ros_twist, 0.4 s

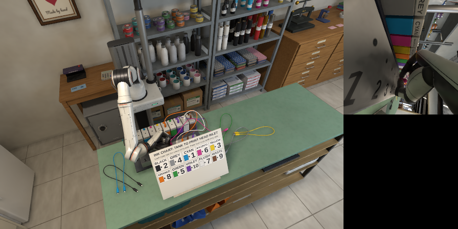R 567 104 920, 25 79 -55, -93 36 9, 0, tips 24 53 155, 26 80 158, 9 64 88, -15 62 79, -32 60 72. Base. Camera 1258 -79 1960, -66 19 -73, 35 93 -7

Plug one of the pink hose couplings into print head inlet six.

twist: {linear: {x: 0.000, y: 0.000, z: 0.000}, angular: {x: 0.00, y: 0.00, z: 0.00}}
gripper: {position: 0.000}
thumb: {thumb_x: 0.000, thumb_y: 0.000, thumb_z: 0.000}
index: {index_x: 0.000, index_y: 0.000, index_z: 0.000}
middle: {middle_x: 0.000, middle_y: 0.000, middle_z: 0.000}
ring: {ring_x: 0.000, ring_y: 0.000, ring_z: 0.000}
little: {little_x: 0.000, little_y: 0.000, little_z: 0.000}
cmd_vel: {linear: {x: 0.000, y: 0.000}, angular: {z: 0.000}}
